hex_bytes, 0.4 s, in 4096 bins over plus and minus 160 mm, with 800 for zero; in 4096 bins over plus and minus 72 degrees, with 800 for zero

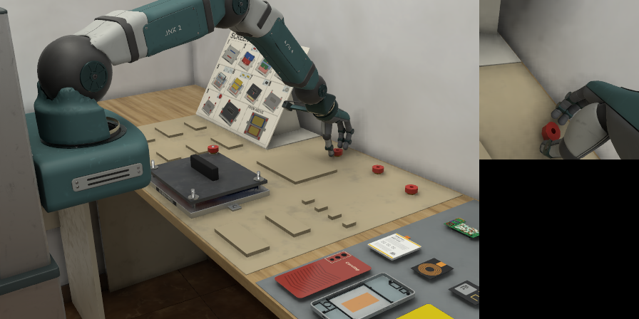R 241 545 1465, 8 99 8, 69 -12 71, 36, tips 15 21 125, 24 72 125, 6 72 125. Base. Camera 568, -1 36 93, 100 3 0

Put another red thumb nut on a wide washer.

7FD7FB836800800800BAB7FB8468048007CC8008017BF801800800800
